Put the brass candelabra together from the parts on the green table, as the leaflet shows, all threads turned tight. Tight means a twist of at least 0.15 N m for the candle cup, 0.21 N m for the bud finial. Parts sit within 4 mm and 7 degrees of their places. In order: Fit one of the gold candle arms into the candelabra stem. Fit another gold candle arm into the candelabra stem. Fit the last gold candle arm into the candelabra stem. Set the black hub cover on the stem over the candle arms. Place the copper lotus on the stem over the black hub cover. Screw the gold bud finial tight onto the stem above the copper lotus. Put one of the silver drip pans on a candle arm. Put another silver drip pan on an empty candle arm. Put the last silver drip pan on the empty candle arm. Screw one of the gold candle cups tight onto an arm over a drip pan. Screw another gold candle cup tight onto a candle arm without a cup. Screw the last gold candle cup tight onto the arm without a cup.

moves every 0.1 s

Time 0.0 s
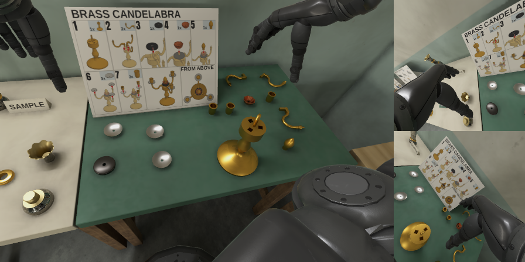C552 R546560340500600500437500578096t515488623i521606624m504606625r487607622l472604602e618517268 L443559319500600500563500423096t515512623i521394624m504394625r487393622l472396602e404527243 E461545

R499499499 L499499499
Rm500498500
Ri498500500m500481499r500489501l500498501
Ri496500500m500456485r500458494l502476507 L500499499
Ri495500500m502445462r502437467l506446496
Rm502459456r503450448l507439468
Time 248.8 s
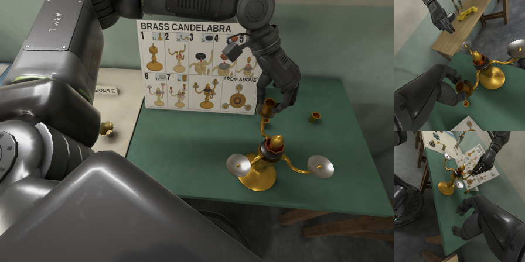C559 R602601263500600500432500573034t514523624i524571625m507571625r490540566l479539559e624551170 L543603327499600501424499565020t515469624i524433626m506436625r490457556l478458551e449546345 E535557

L500499499499558500500t501490497
L500500499499559500500t501489497i499509498m500505499
L499499499500559500500t501490497i499508498m500503499
L499499498500560500500t502489497m500503499e556497490
L499499498500559500500t502491498i499507498m500502499
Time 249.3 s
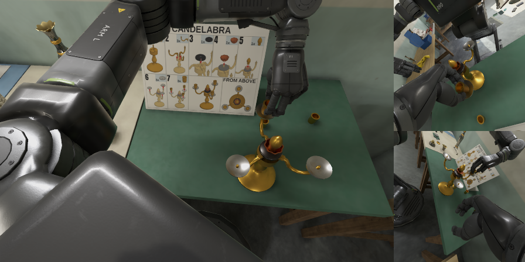C559 R602601263500600500432500573034t514523624i524571625m507571625r490540566l479539559e623550170 L544604327500600500512500599020t514470624i524434625m506436625r490457556l478458551e472553344 E535557

L498499499501559500500e550491485
L498500499501559500500t501489497i499508498m500503499e546483483
L498499499501559501500t501490497i499507498m500502499e540473481
L498499499500557501500t501493498i499505499m500501500
L498499499500547501500t500498500i500502500e520488488
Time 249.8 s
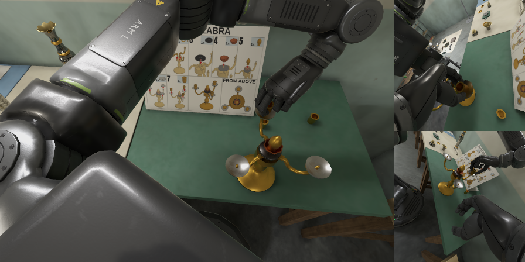C558 R602602263500600500432500573034t514523624i524571625m507571625r490540566l479539559e623550171 L544604327499600501589501546020t515470624i524433625m506436625r490457556l478458551e492545337 E535557

L498500500499535500500t500501500i500499500m500499500
L498499500500520500500t500501500i500499500
Lt500502500i500498500m500498500
Lt500502500i500498500m500498500
Li500499500m500498500
Li500501500
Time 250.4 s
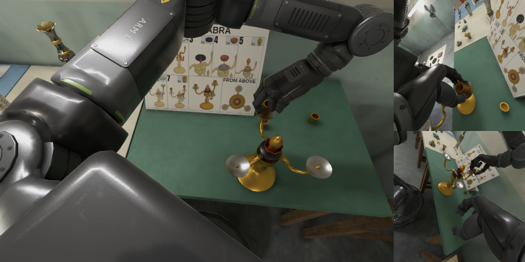C559 R602601263500600500432500573034t514523624i524571625m507571625r490540566l479539559e623550171 L544604327499600501597501524026t514473624i524431626m506433625r490457556l478458551e495543335 E535557

L499500500500494500500
L499499500500484500500t500501500r500502504l500501503
L499499501500469499500r500501503e492503505
L498499501500454499500
L498499502500445499500r500500502l500500502e475503513
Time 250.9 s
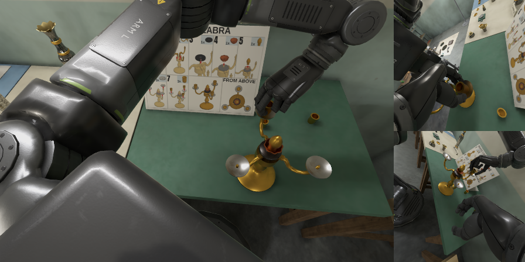C558 R602602263500600500432500573034t514523624i524571625m507571625r490540566l479539559e623550171 L544604327499600501582500557027t514474624i524432626m506433625r490458559l478459553e492544337 E535557

L498499501500442500500
L498498501501442500500t501500500r500500502e460499515
L498498500500442499500r500500502l501500502
L498498501501441499500e448495513
L497499501500441499500
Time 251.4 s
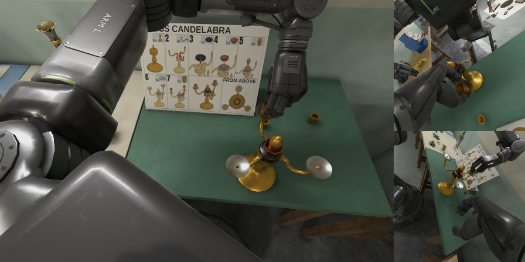C559 R602601263500600500432500573034t514523624i524571625m507571625r490540566l479539559e623550170 L544604327499600501509499600027t515474624i524432626m506433625r490458561l478459556e473545344 E535557

L497499501500441499500r500501501l500501501e445489506
L497499501500442499500
L497498500501444499500r500501501e456477497
L497498499501448499500i499501499
L498498499500453499500t500497500i499502499m501503500r500501503l501501503e478463490
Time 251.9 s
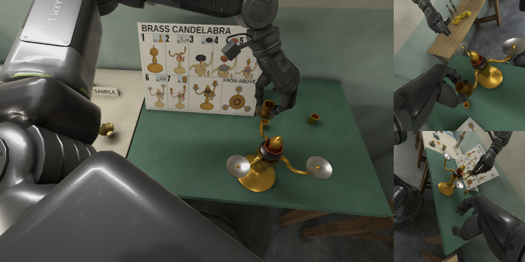C558 R602602263500600500432500573034t514523624i524571625m507571625r490540566l479539559e624550171 L543604328498600501418498558027t515474624i524431626m506433625r490459563l478460557e451537344 E535557

L498499499500462499500t500495500m501505500
L499499500500471499500t500495500i500499500m501500500
L499499499500476500500t500495500m500499499e508462486
L499500499500477500500t500498499i500501500m499503499e518453480
L498499499500477500500t501493498i500504500m499506499r500500499l500499498e523452476
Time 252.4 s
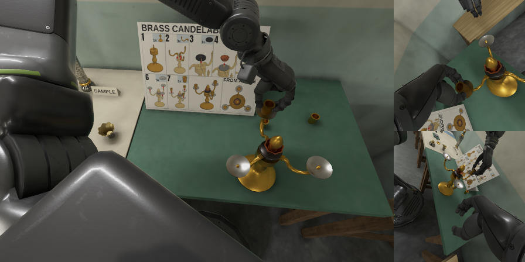C559 R602601263500600500432500573034t514523624i524571625m507571625r490540566l479539559e624550170 L543604327499600501400499510023t514470625i524431625m507433625r490460566l479461560e452517337 E535557

L498499499500478500500t502489496i499506499m500508498r500500497l501500497e519466481
L498499499500478500500t502492498i499504499m500505498l501500497e507488493
L499499499500482500500r500500497l501500497e497507504
L499499500500497500500t502491498i500504499m500505498r500500497e491515509
L499499500500513500500t502489497i500505499m500506498l500500498e489518510
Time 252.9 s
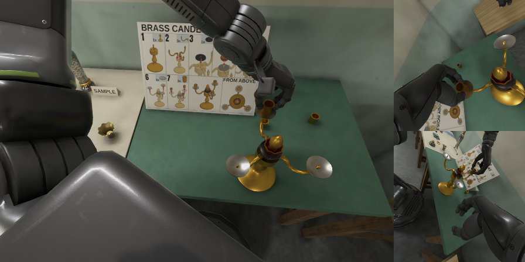C559 R602601263500600500432500573034t514523624i524571625m507571625r490540566l479539559e624550171 L542603327499600501402499482021t514469624i524432625m506435625r490460562l479461556e454512334 E535557

L500499501500524500500t502491497i499504499r500500497l500500498e485527514
L500499500500526500500t501493498i499504499m500505499l500499498e482539518
L500499500499527500500m500504499r500499497l500499498e482550520
L499499500499528499500l500499498e487552517
L500499500499533499500t500492498i500503499e494556515
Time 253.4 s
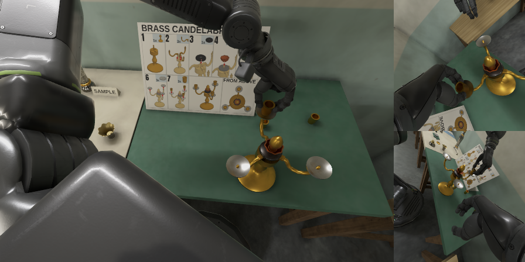C559 R602602263500600500432500573034t514523624i524571625m507571625r490540566l479539559e624550170 L543604328499600500403499524021t515470624i523432625m506436625r490459558l479460553e447530342 E535557

L500499500500541500500r500499499l500499499e507556512
L500499500500548500500
L500500499500554500500
L500499499500554500500t500496499i500503500m500502499
L499499498500545500500t499500500i500501500m501500500
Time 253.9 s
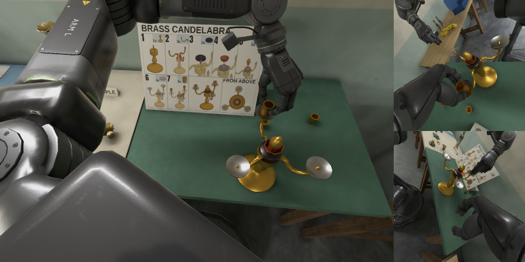C559 R602602263500600500432500573034t514523624i524571625m507571625r490540566l479539559e624550170 L543604328499600501448499586020t516469624i524431625m506436625r490459557l478459552e458550346 E535557

L498499498500531500500t500501500i500499500m500498500e527502498
L497499499500516500500t499502500i500498500m500497501
Li500498500m500498500
Li500501500
L499500500i500503500
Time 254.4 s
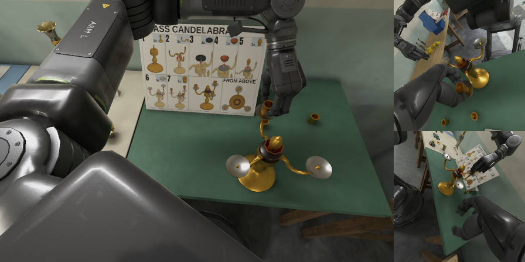C558 R602602263500600500432500573034t514523624i524571625m507571625r490540566l479539559e624550171 L543604328499600500474500597025t515472624i524430625m506433625r490459557l478459552e465551346 E535557

hold
Li500502500
hold
L498499500
Li500502500
Li500502499
Lt500499500i500501500m500502500r500501507l501502506
Lt500496500m500505500r500501509l501502508
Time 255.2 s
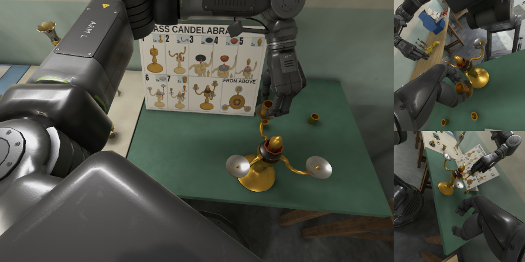C558 R602602263500600500432500573034t514523624i524571625m507571625r490540566l479539559e624550171 L543604328499600500474500597024t515472624i524433625m506433625r491459558l479459553e465551346 E535557

L498499500500501500500i500499500m500505500
Lt500497499i499502499m500502499
Lt501485496i499509498m499507497r500500499l500500499
Lt503474490i498514496m499513494r500500497l500500497
Lt503470487i498515495m499515493
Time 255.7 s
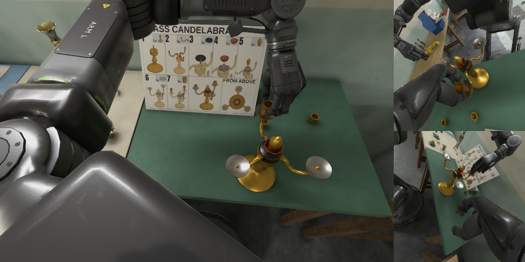C558 R602602263500600500432500573034t514523624i524571625m507571625r490540566l479539559e624550171 L543604328499600500475499597020t515469624i524434625m506435625r490460565l479461559e465551346 E535557

L499499500500504500500t502475490i498513496m500513494r500500497l501500497
L499498500500509500500t502479493i498511497m500511496r500500497
L499498499500517500500t502478492i498512497m500512495l501499498
L499499499500523500500t501475490i498514496m500513494r499500497l500500498
L499499499500526500500t501472488i498516495m500514494l500500498
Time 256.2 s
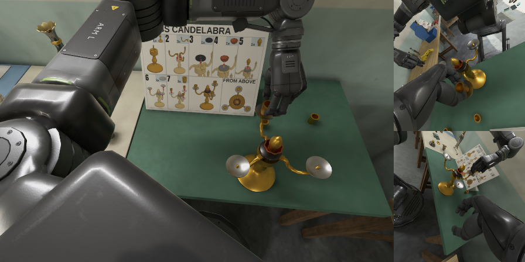C558 R602602263500600500432500573034t514523624i524571625m507571625r490540566l479539559e624550171 L543604328499600500494500600019t517469624i523434625m505436625r490460560l479460554e471552345 E535557

L499499499500527500500t500470487m500515493r500499497l500500498e525497494
L498499499500528500500r500499498l500499498
L498499499500528500500r500499498
L498499499500523500500
L497499499500518500500
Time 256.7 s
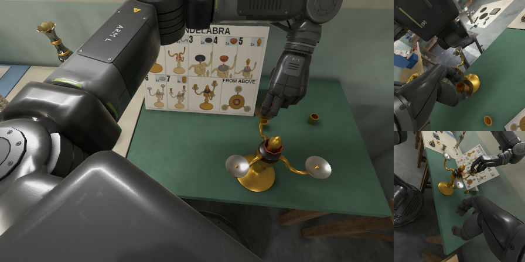C558 R602602263500600500432500573034t514523624i524571625m507571625r490540566l479539559e623550171 L544604327499600500534500594018t518468624i523433625m505438625r490459557l479460552e481551342 E535557

L496499500500511500500t498470487i498517494m500512494r500498499l500499499
hold
hold
L497499500t497470487
hold
L497499500501502501500
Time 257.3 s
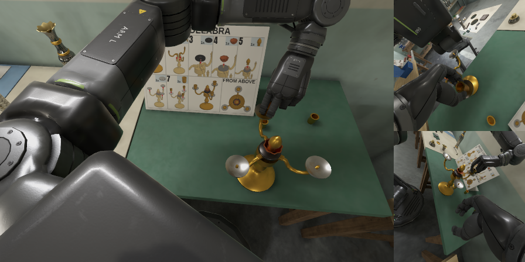C558 R602602263500600500432500573034t514523624i524571625m507571625r490540566l479539559e623550171 L544604327499600500546500589018t518468624i523433625m505438625r490457556l478459551e483552341 E535557

L497499500501508500500t496470487m501511495
L497499500500513500500
L497499500500515500500e511495496
L497499500500513501500
L496499501501509500500t496471487e507491497
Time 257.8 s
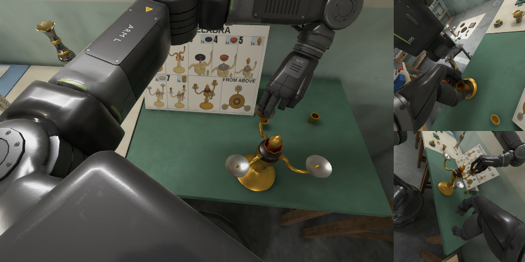C559 R601601263500600500432500573034t514523624i524571625m507571625r490540566l479539559e623550171 L544604327499600500561501580018t517468624i523433625m506439625r490457556l478459551e487550340 E535557

L496499501501504500500e503496499
Le501498500
hold
hold
L497499501500505500500t495471487m500510495e504495498
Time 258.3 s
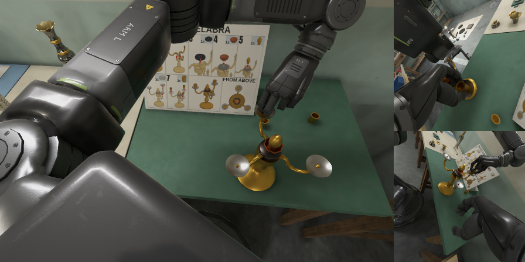C559 R601601263500600500432500573034t514523624i524571625m507571625r490540566l479539559e623550171 L543603327499600500563500577018t517468624i523433625m506439625r490457556l478459551e487549340 E535557

L497499501500511500500e508487495
L497499501501515500500e512483493
L497499500501516500500e511484493
L496499501501511500500
Lt505479492i499521493m500507497
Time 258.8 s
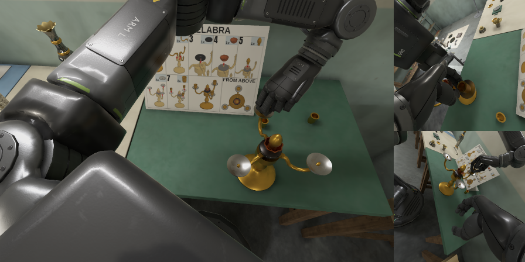C558 R602601263500600500432500573034t514523624i524571625m507571625r490540566l479539559e623550171 L543604326499600500578501563000t505455618i523436625m506444622r490457556l478459551e491543338 E535557

L498498504501501500500t512485494i499516495m499507497
Lt512486495i498515496
Lt511489497i497512497m499507498
Lt510492498i498511497m500506498
Lt510493498i499510497m500505498
Lt508502501i499504498m500499500r500502502l500501501
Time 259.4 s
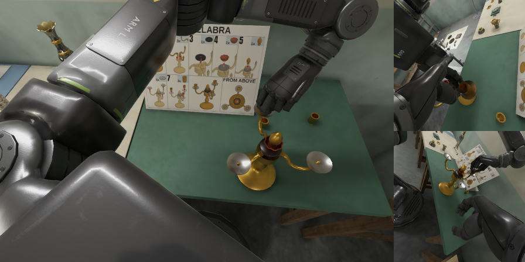C558 R602601263500600500432500573034t514523624i524571625m507571625r490540566l479539559e623550171 L543604326498600500578501562000t507455620i524438625m506444623r490457556l478459551e492543338 E535557

Lt506514504i500496500m500491502r500502506l501502505
L499498504t505520504i500493500m500487502r500502509l501502508
Lt506521504i500493500
Lt509516502i500496500
Lt504505501r500500502l500500502
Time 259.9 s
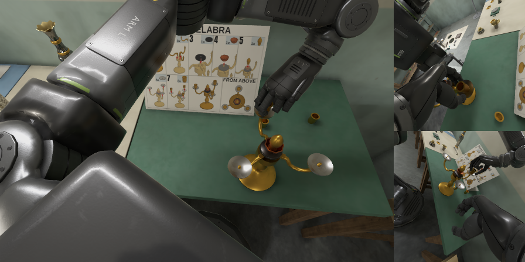C559 R602601263500600500432500573034t514523624i524571625m507571625r490540566l479539559e623550171 L543603327498600501578501563032t514477624i524430625m506431625r490460565l479461559e491543337 E535557

Lt501499500i500501500
hold
hold
hold
L498500500500489499500
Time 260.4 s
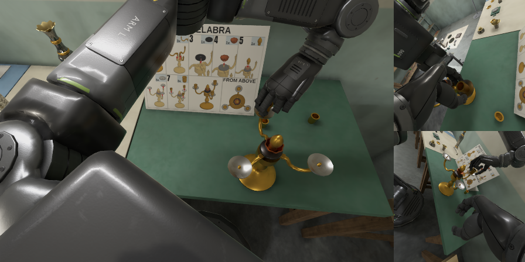C559 R602601263500600500432500573034t514523624i524571625m507571625r490540566l479539559e623550171 L543603327499600501578501563031t515476624i524430625m506431625r490460566l479461560e492543337 E535557

L497500501500477499500e488499506
L496500502500461499500i500501500
L496499502500451500500e466498513
L496499501500453500500
L497498501500464500500t500498500i500502500m500503500
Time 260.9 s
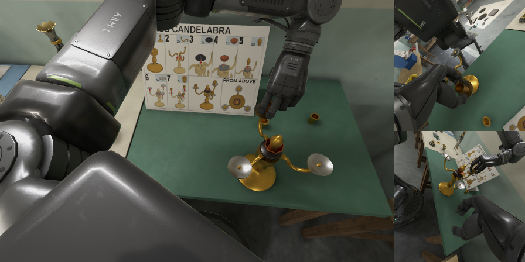C559 R602601263500600500432500573034t514523624i524571625m507571625r490540566l479539559e624550171 L543604328499600501528500596031t515476624i524431625m506431625r490460566l479461560e480543342 E535557

L498498500500480499500t500492500i500505500m500505500
Lt500490500m500505500
Lt500496500i500502500m500505500
Lt500496499i499503499m500503499
Lt501484494i498509497m500508496r500500498l500500498
Lt503472489i498514495m500513494r500500497
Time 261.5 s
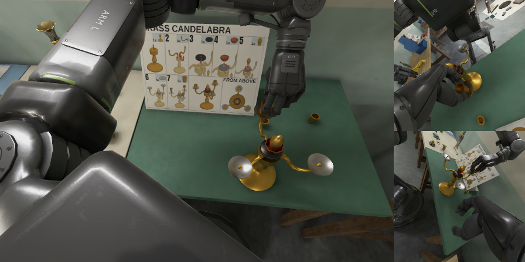C559 R602601263500600500432500573034t514523624i524571625m507571625r490540566l479539559e624550171 L542603328499600501511500599020t515470624i524435625m506436625r490460566l479461559e475543343 E535557

Lt503469487i498516495m500514494l501500497
Li498516495m499515494r500500497
Lr500500497l501499497
hold
L499499500500500500500r499500497l500500498
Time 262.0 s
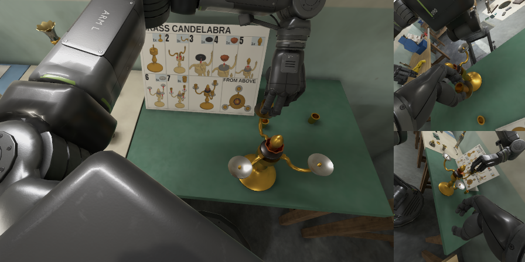C559 R602601263500600500432500573034t514523624i524571625m507571625r490540566l479539559e624550170 L543604328499600500511500599018t515469624i524436625m505436625r490460560l479460555e475543343 E535557

Ll500500498
Lr500499497l500500498
L499499499500503500500
L499499499500510500500r500499498l500499498
L499499499500516500500
L499499499500520500500e517499495
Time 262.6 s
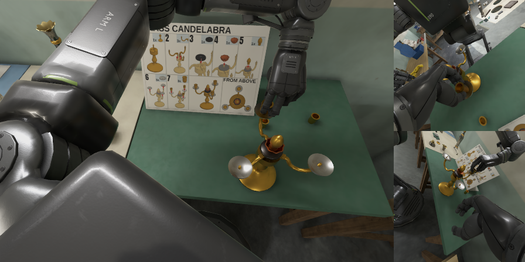C559 R602601263500600500432500573034t514523624i524571625m507571625r490540566l479539559e624550170 L543604328499600500519500598018t516469624i524435625m505437625r490459557l479460552e478544342 E535557

L499499499500519500500t501471488m501513494r500499499l500499499
L498499499500517500500
L498499500500512500500
Lt495471488m500510495r499499499
hold
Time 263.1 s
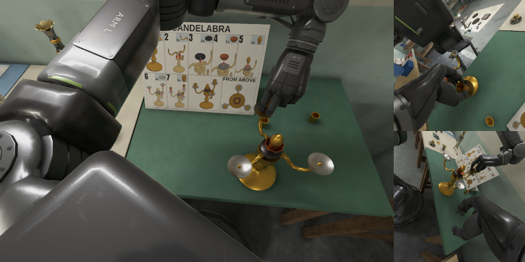C559 R601601263500600500432500573034t514523624i524571625m507571625r490540566l479539559e623550170 L543603327499600500544500590018t522469624i524435625m506439625r490458556l478458551e483543341 E535557

Lt493472488
hold
L497499500501501500500
L497499500501506500500t492472488
L497499500500512500500
L497499500500516500500e511497495
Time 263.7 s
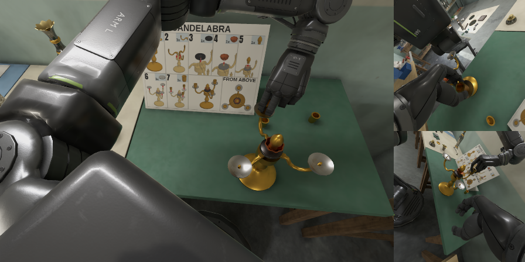C559 R601601263500600500432500573034t514523624i524571625m507571625r490540566l479539559e623550170 L543603327499600500550500587018t521469624i524435625m505439625r490457556l478458551e484543340 E535557

L497499500500516501500t490472488
L497499500500511501500
hold
Lt488471488
L497499500501501500500
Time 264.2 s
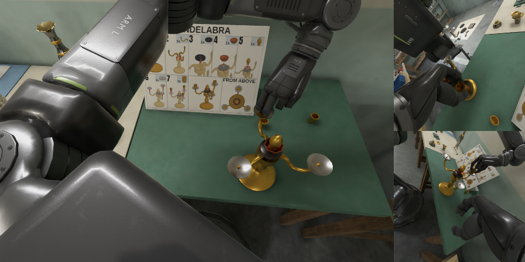C558 R602602263500600500432500573034t514523624i524571625m507571625r490540566l479539559e623550171 L543604327499600500561501579018t522469624i524435625m505439624r490457556l478458551e487543339 E535557

hold
Lt487471488m501509496
Lt495486496i499508498m501505498
L497498501t500500499i500500501m500501500
Lt500501500i500499500m500499500
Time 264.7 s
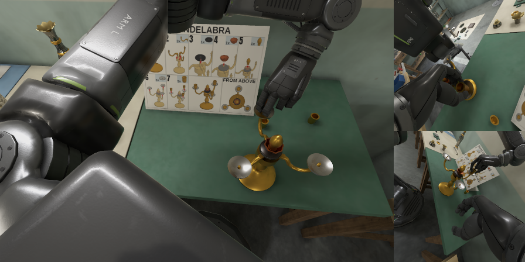C558 R602601263500600500432500573034t514523624i524571625m507571625r490540566l479539559e623550171 L543604327499600500561500579019t523470624i524434626m505439625r490457556l478458551e487543339 E535557

Lt499501500i500499500m500498500
Lt499501500i500498499m500497500
Lt499502500i500497500m500497500
Lt499504500i500497500m500496500
Lt499503500i500499500m500497499
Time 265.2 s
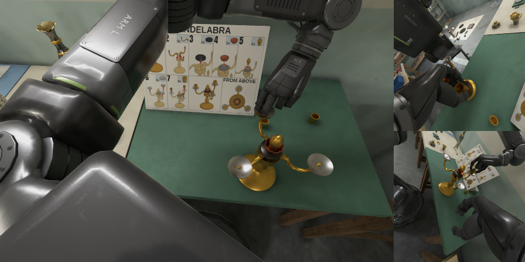C559 R602601263500600500432500573034t514523624i524571625m507571625r490540566l479539559e624550171 L543603327499600501562500579027t522474624i524430626m505434625r490457556l478458551e487543339 E535557

Lr500500501l500500501
R499499500t501498500i500502500m500502500 L499498499t497503500i500499500m501497500r500500503l500501504
R498501505500501500500 L499496499t495504500i500497500m501496501r501503505l500501503
R498505512500502500500 L499491499t495503500r500502506l501502505
R498510523500505500500 L499483500r500501503l500500503
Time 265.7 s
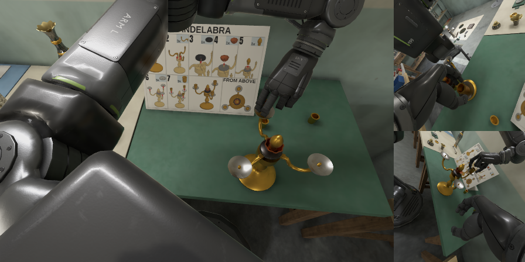C558 R602603266500600500433500574037t515521624i524573625m507573625r490540566l479539559e624550173 L543601327499600501562500579035t516478624i524428626m506429625r490460562l478460556e487543339 E535557

R499515534500507500500 L498475501m500499500r500500502l500500503
R499520545500509500500 L498470500t499500500r500500502e499484498
R499523552500510499500 L499469500e499484497
R499525555500511499500 L499474500r500500502l501500501e499487497
R500525556500511499500 L499481499r500500502e499492498
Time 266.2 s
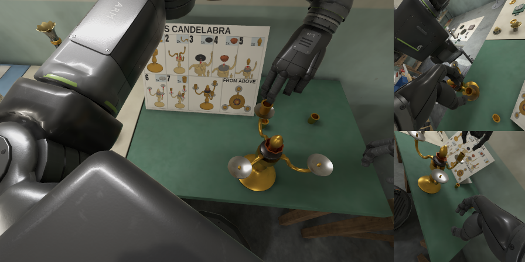C559 R602613287500600499444500583037t515521624i524573625m507573625r490540566l479539559e629550193 L543589327499600501562500579036t515479624i524427626m506428625r490460564l478460558e486536338 E535557

R500525556501511500500 L498490499r500500502e501494498
R499525557501511500500e497508556 Ll500501501
R499526556501511499500e493509556
R499524557501511499500e489508555
R499526557501511499500e485512556
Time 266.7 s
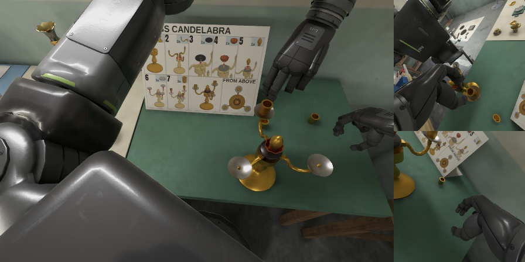C559 R602627317499600499462500592037t515521624i524573625m507573625r490540566l479539559e626553220 L543587327499600501562500579036t515479624i524427626m506428625r490460566l478461559e487534337 E535557

R500526556500511499500
R500524556500512499500
R500524555501512499500
R500522550501510499500
R500518542501508499500
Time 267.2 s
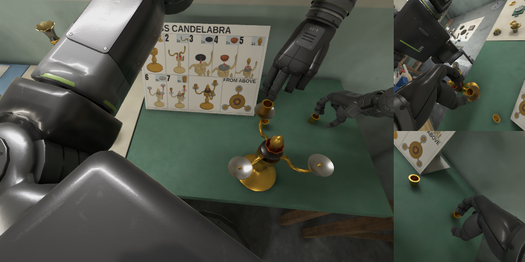C559 R602638340500600499477501597037t515521624i524573625m507573625r490540566l479539559e615562245 L543587327499600501562500579036t515479624i524427626m506428625r490460566l478461559e486534337 E535557

R500512531501506499500
R500508520501504499500
R501503509
hold
R501498499500501500500
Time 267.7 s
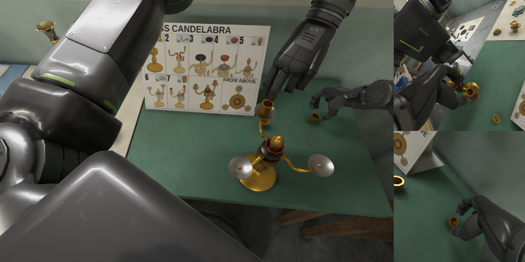C559 R602642350500600500483500599037t515521624i524573625m507573625r490540566l479539559e608567253 L543587327499600501562500579036t515479624i524427626m506428625r490460566l478461559e486534337 E535557

hold
hold
R499499499
hold
R498499498 L500499499
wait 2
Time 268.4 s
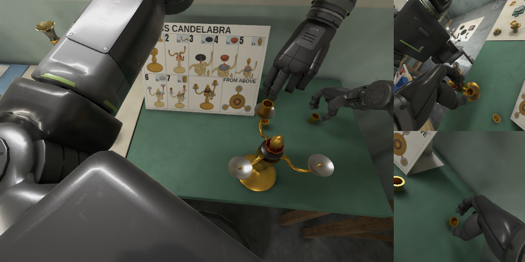C559 R602642349500600499484501599037t515521624i524573625m507573625r490540566l479539559e608567253 L543587327499600501562500579036t515479624i524427626m506428625r490460566l478461559e487534337 E535557

hold
R500502499e498500502
R500506499501500500500
R500511500
R499515499t500502500i500498500m500497500
R499513499t500508500i500492500m500491500
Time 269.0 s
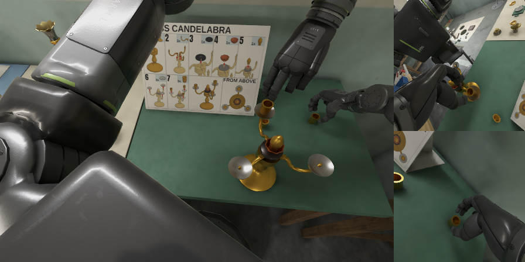C559 R602646349500600500484500599037t515521624i524573625m507573625r490540566l479539559e607569253 L543587327499600501562500579036t515479624i524427626m506428625r490460566l478461559e487534337 E535557

R499509499t500511500i500489500m500488500
R499503500t500511500i500488500m499488500
Rt500499500i500495500m499499499
Rt501511497i499497499m499495497r500500499l500500499
Rt502524491i498493496m500490494r500500497l500500497
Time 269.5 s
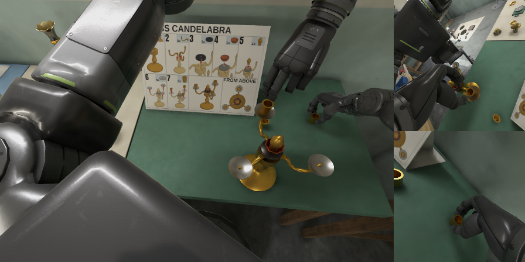C559 R602648350500600500484500599022t515527625i524563626m506563625r490540566l479539559e606571254 L543587327499600501562500579036t515479624i524427626m506428625r490460566l478461559e487534337 E535557

Rt503533487i497488495m500486494l501500497
Rt503530488i498487495r500500497
Rt502530488i498485495m499485494r500500497l501501498
Rl500500498
Rt502529488m499484493r500500497l500500498
